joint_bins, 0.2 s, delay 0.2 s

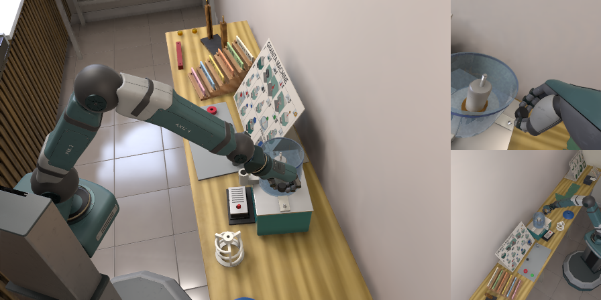R joints 68 29 105 9 13, 306 -542 1032, 13 3 -99, 21 -98 -1, 20, tips 16 31 124, 24 67 125, 7 65 125. Torso joints 692. Base. Camera -386 -654 1954, 63 25 -74, 31 -95 -6

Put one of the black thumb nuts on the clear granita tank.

128 132 128 123 128 13 128 128 128 128 128 128 128 128 128 128 128 128 128
